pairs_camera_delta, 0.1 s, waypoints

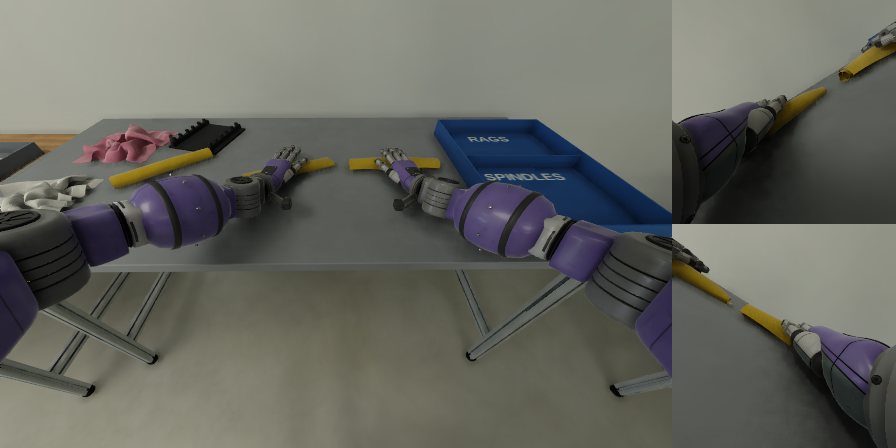R 153 -110 693, -18 22 96, -14 -97 20, 29, tips 55 104 74, 27 143 97, 4 153 102, -18 145 97. L -126 -112 690, 18 22 96, -13 97 -20, 30, tips 56 -104 74, 27 -144 96, 4 -153 102, -17 -145 97. Base. Head 0 46. Camera 1240, 0 -70 -72

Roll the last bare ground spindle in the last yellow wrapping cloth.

R: position x=+0 y=+0 z=+0 grip=-1 thumb thumb_x=+0 thumb_y=+0 thumb_z=+0 index index_x=+0 index_y=+1 index_z=+0 middle middle_x=+0 middle_y=+0 middle_z=+0 ring ring_x=+0 ring_y=+0 ring_z=+0 | L: position x=-1 y=+4 z=+3 rotation rx=-0.5 ry=-0.4 rz=+0.2 grip=+1 thumb thumb_x=-2 thumb_y=+1 thumb_z=+3 index index_x=+0 index_y=+0 index_z=+0 middle middle_x=+0 middle_y=+0 middle_z=+0 ring ring_x=-1 ring_y=+0 ring_z=+0 | base forward=+0 left=+0 turn_left=+0.0 | head pan=+0.0 tilt=-0.1
